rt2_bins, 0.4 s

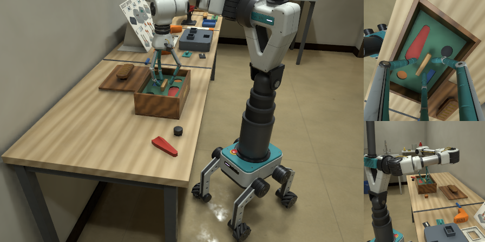R 480 -147 98, 0 0 -100, 70 -71 0, 46, tips 0 -30 200, 25 14 200, -25 14 200. Base. Camera 1061 794 633, -49 -68 -55, -82 58 2

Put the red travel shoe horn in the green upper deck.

0 159 180 146 129 128 206 168 128 127 128 129 128 128 128 128 128 128 128 128
